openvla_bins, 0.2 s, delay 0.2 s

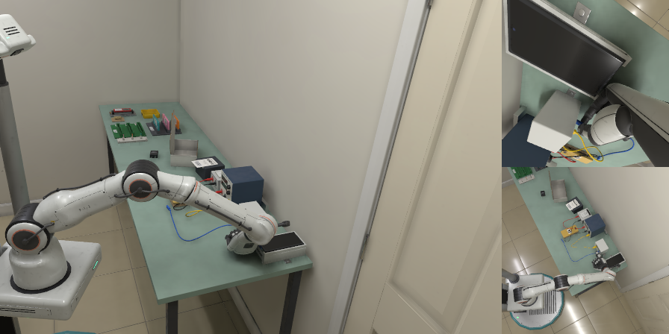R -43 233 1575, -32 -37 88, -14 93 34, 0, tips 22 62 175, 22 84 177, 9 64 89, -14 61 80, -31 59 73. Base. Camera 962, 9 -89 -44

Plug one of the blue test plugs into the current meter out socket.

129 128 129 128 128 128 0 128 128 128 128 128 128 128 128 128 128 128 128 128 128 128 128 128 128
